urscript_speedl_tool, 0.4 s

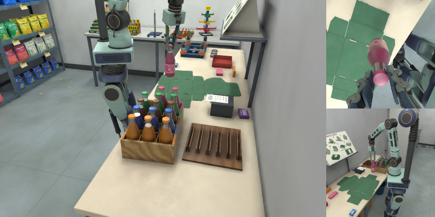R 37 338 1207, -10 98 20, -88 1 -48, 26. Base. Camera 655, 0 52 86, 100 0 0

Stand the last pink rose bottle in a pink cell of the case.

speedl(in_tool([0.132, 0.195, -0.037, -0.01, 0.00, 0.05]), a=5)
rq_move(230)
set_base([0.000, 0.000, 0.000])
